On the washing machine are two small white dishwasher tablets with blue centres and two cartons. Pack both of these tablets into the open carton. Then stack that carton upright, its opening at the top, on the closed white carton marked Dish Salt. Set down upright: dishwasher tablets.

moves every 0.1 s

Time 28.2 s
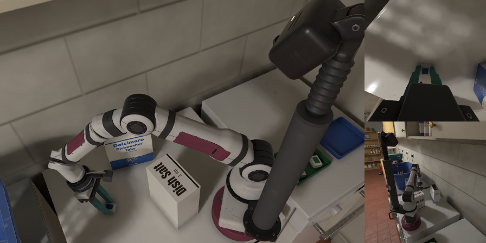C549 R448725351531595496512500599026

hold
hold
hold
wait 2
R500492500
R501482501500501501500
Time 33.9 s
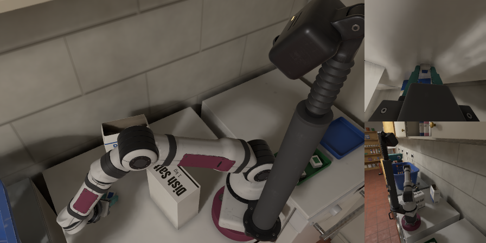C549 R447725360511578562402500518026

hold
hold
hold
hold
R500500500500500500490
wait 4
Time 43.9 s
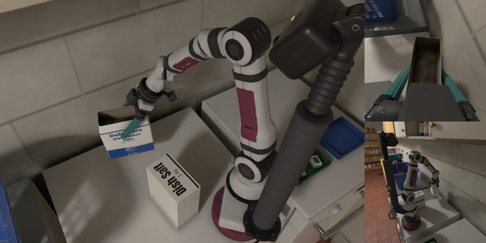C549 R458678395445583496478490597071

R505454488507511499500
R507459487504513500500
R509463486502515500500
R512467484501516501500
R514470481501517501500
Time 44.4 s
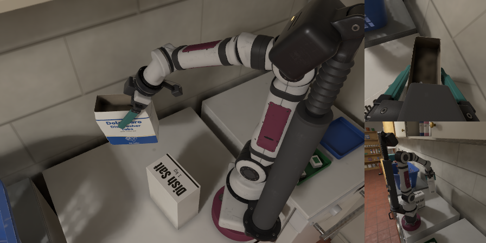C549 R463658388449585517503482598071

R517473479501518502500
R519476478500518503500
R521481477499518503500
R522485476500518503500
R523489476500518505500
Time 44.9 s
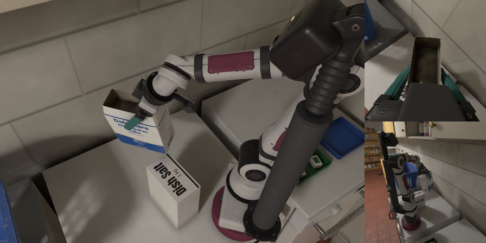C549 R474647376456583535537481591071

R524492476499518506500
R524496476498518505500
R524498476498517506500
R524501476496516507500
R524503477494515507500
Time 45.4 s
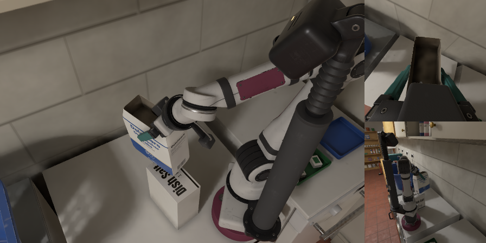C549 R485645365460579547563487576071

R522505478494513507500
R519507481495510506500
R514506485496506503500
R509505491498503501500
R505502495
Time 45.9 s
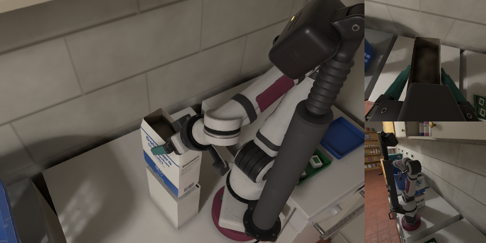C549 R495649356461579547577500563071

R502500498
hold
hold
R500501500
R500504500
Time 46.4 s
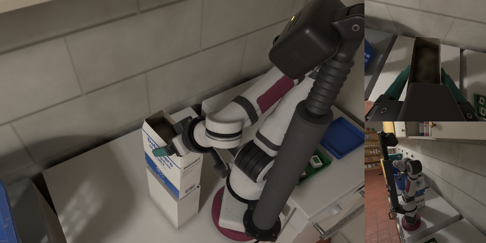C549 R496650355461579547577500563071

R500507500
R501508499
R501506499
R500505500500500499510
hold
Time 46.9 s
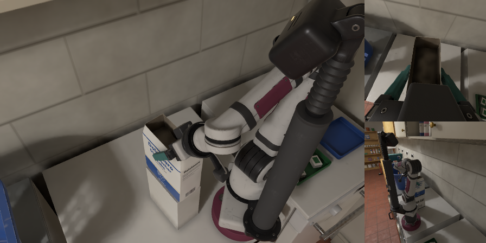C549 R496653355461579547577500563071

hold
hold
hold
hold
R500495500
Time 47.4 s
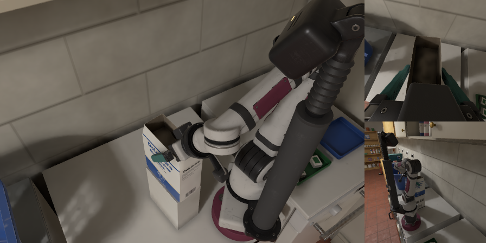C549 R496654355461579547577500563080

R500488500
R500478500
R500469501
R500460501
R500454500
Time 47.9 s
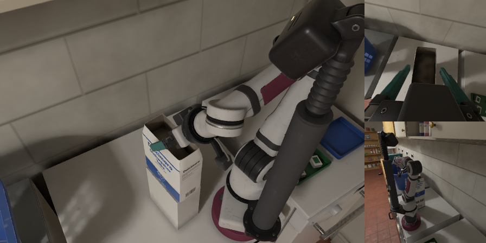C549 R496641355461579547577500564080

R499454500
R499459500
R500470501
R500481501
R499491501
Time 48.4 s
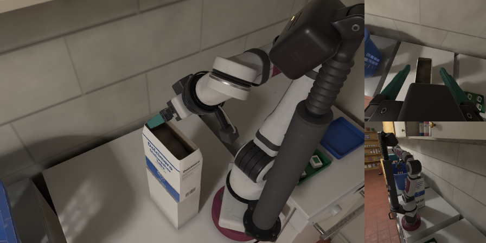C549 R496622355462580547577500564080

hold
R500500500
hold
hold
hold
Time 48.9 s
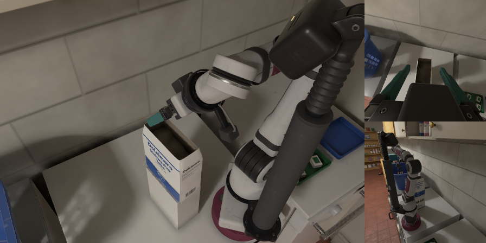C549 R496622355461579547577500563080

hold
hold
hold
hold
hold
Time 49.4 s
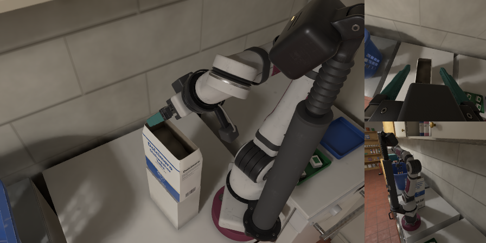C549 R496622355462579547577500563080

done
